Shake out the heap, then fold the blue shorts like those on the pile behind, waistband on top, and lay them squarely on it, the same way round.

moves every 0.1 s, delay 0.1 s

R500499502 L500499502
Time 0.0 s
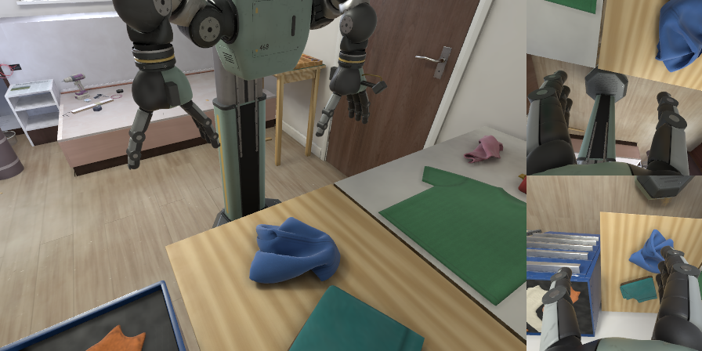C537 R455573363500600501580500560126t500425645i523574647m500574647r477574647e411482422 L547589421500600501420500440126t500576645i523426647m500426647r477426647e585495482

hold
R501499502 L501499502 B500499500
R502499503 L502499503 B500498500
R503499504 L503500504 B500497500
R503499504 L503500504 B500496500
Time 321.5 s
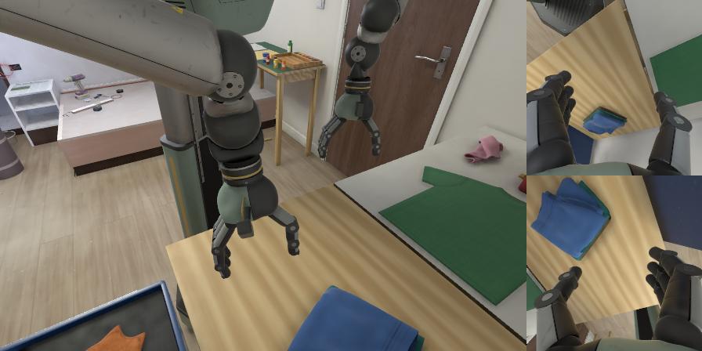C537 R495603327515598485402513487099t500441645i523558647m500558647r477558647e423498312 L551603409499598483600500495121t500571645i523431647m500431646r477431647e591502478

done
